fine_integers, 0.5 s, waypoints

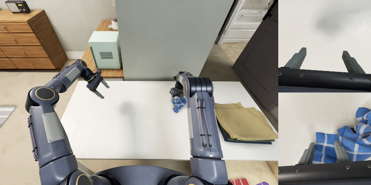R 643 -274 823, 0 0 -100, 30 -95 0, 46. L 626 233 930, -11 -52 -85, -98 21 0, 86. Base. Head 0 49. Camera 53 1 1577, 66 0 -75, 0 -100 0
64252,-27386,82345,31018,4835,-42,4613,62621,23336,92973,16783,-20702,4772,8607,0,0,0,10,8486

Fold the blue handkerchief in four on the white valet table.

64393,-27471,81868,31029,4855,-47,4613,62596,23283,92983,16779,-20699,4778,8607,0,2,-6,-72,8486
